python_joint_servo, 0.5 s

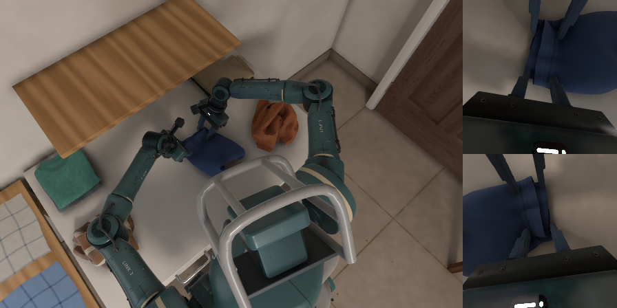R joints 84 51 -99 85 108 -60 -63, 520 -220 804, 5 42 -91, 100 0 6, 41. L joints 78 3 -91 65 -89 58 -32, 516 -124 802, 4 -46 -88, -100 0 -5, 40. Torso joints 317. Base. Camera 7 129 1891, 31 -30 -90, -68 -73 1
right.servo_j([1.465, 0.889, -1.729, 1.488, 1.888, -1.056, -1.105])
right.gripper.move(0.041)
left.servo_j([1.355, 0.061, -1.592, 1.142, -1.548, 1.006, -0.564])
left.gripper.move(0.040)
torso.move(0.317)
base.move(0.000, 0.000, 0.000)

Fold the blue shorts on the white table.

right.servo_j([1.455, 0.882, -1.730, 1.485, 1.883, -1.046, -1.104])
left.servo_j([1.348, 0.050, -1.593, 1.127, -1.548, 1.002, -0.570])
left.gripper.move(0.043)
